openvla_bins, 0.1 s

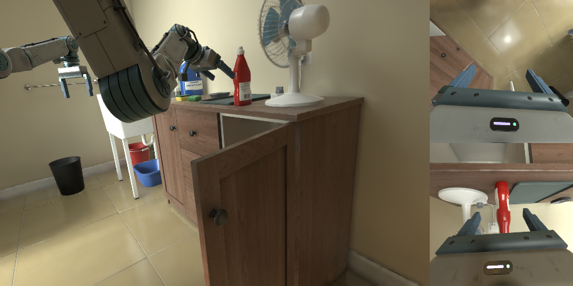R 23 -243 847, 65 32 69, -69 -13 71, 92. L -614 -219 1056, 8 96 27, -98 4 17, 110. Camera 922, -9 -96 -27

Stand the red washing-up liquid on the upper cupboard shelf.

132 126 132 130 130 127 220 128 128 128 128 128 128 255
